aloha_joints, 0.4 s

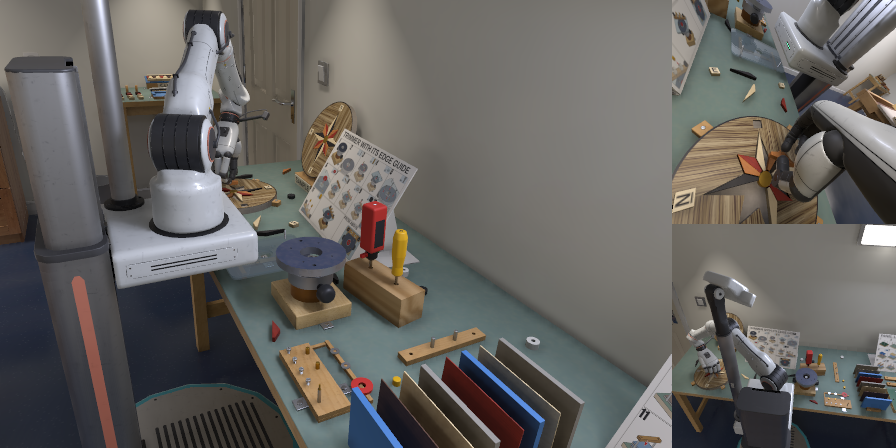R joints -65 49 77 -28 108 154, 278 475 889, 1 2 -100, -59 -80 -2, 0, tips 24 50 155, 26 80 157, 9 62 100, -14 58 89, -31 57 80. Torso joints 574. Base. Camera -112 -1015 1434, 43 80 -41, 89 -45 4
[-1.129, 0.862, 1.338, -0.482, 1.884, 2.688, 0.00, 0.024, 0.050, 0.155, 0.026, 0.080, 0.157, 0.009, 0.062, 0.100, -0.014, 0.058, 0.089, -0.031, 0.057, 0.080, 0.574, 0.000, 0.000, 0.000]

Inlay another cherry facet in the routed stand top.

[-1.121, 1.077, 1.037, -0.421, 2.090, 2.802, 0.00, 0.024, 0.053, 0.154, 0.026, 0.078, 0.156, 0.009, 0.062, 0.100, -0.014, 0.058, 0.089, -0.030, 0.057, 0.080, 0.574, 0.000, 0.000, 0.000]
